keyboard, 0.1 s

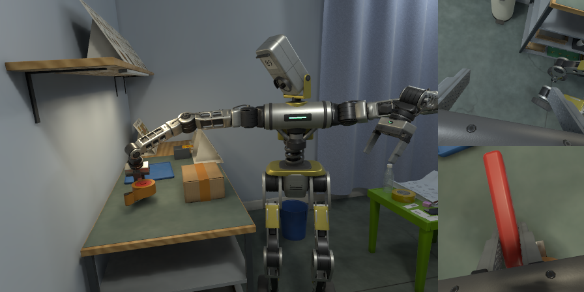R -421 494 1364, -6 90 44, 99 0 14, 22. L 513 282 923, -49 87 -8, -16 0 99, 110. Base. Camera 556, -1 23 97, 100 6 0

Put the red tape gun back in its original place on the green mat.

R> f8 x22
